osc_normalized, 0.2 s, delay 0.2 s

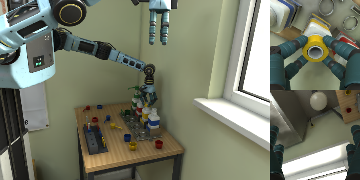R 577 -114 601, 0 0 -100, 0 100 0, 112, tips 19 -66 131, 19 66 131, -19 66 131, -19 -66 131. L 563 412 167, 1 1 -100, -81 59 0, 21, tips 19 19 130, 19 -18 130, -19 -18 130, -19 19 130. Base. Camera 553 -787 642, -6 95 -31, 100 7 4

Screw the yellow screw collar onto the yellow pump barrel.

[0.000, 0.000, 0.000, 0.000, 0.000, 0.000, -1.00, 0.000, 0.000, 0.000, 0.000, 0.000, 0.000, 0.000, 0.000, 0.000, 0.000, 0.000, 0.000, 0.000, 0.000, 0.000, 0.000, 0.000, 0.000, 0.89, 0.000, 0.000, 0.000, 0.000, 0.000, 0.000, 0.000, 0.000, 0.000, 0.000, 0.007, 0.003, 0.000, 0.000, 0.000]
